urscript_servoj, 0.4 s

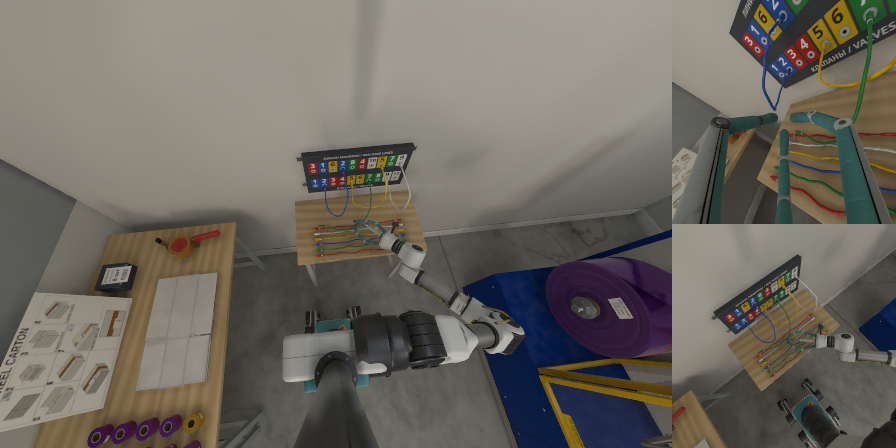R joints -10 62 -30 121 -5 4 -148, 513 -148 181, 68 70 -23, 3 -34 -94, 21, tips 0 -17 200, 15 8 199, -14 9 199. Torso joints 431. Base. Camera 42 -16 1136, 45 -3 -89, -9 -100 -1
servoj([-0.1797, 1.0786, -0.5229, 2.1064, -0.0901, 0.0639, -2.5813])
rq_move(224)
set_thumb([0.000, -0.017, 0.200])
set_index([0.015, 0.008, 0.199])
set_middle([-0.014, 0.009, 0.199])
set_torso([0.431])
set_base([0.000, 0.000, 0.0000])

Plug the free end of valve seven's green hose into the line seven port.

servoj([0.2640, 1.2093, -0.9806, 2.0191, -0.0735, 0.1520, -2.4093])
rq_move(223)
set_thumb([0.000, -0.018, 0.199])
set_index([0.015, 0.009, 0.200])
set_middle([-0.015, 0.009, 0.200])
set_base([0.000, 0.000, -0.0001])
